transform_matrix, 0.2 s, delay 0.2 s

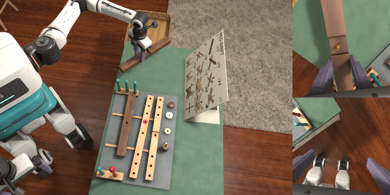R 436 -61 328, 0 0 -100, 0 -100 0, 128. L 137 646 143, 0 -1 -100, 100 1 0, 39. Base. Camera 766 149 1172, -35 31 -88, 63 78 2
right matrix: 1.000 -0.001 0.000 0.436 -0.001 -1.000 0.001 -0.061 0.000 -0.001 -1.000 0.328; gripper: 0.128
left matrix: -0.008 1.000 0.002 0.137 1.000 0.008 -0.007 0.646 -0.007 0.002 -1.000 0.143; gripper: 0.039
base: 0.000 0.000 0.000

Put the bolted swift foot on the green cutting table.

left matrix: 0.031 1.000 -0.002 0.124 1.000 -0.031 0.001 0.667 0.001 -0.002 -1.000 0.084; gripper: 0.030
